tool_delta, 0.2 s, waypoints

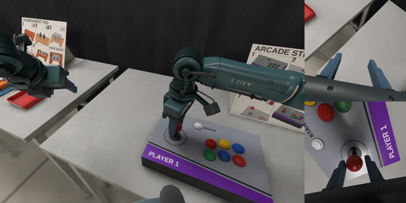R 75 348 288, -1 100 0, -57 -1 -82, 42. L -281 257 357, -8 79 61, 99 0 13, 60. Base. Camera 457, 0 65 76, 100 0 0

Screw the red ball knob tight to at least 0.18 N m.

R500500500500500494500 L500500500500500500500 B500500500
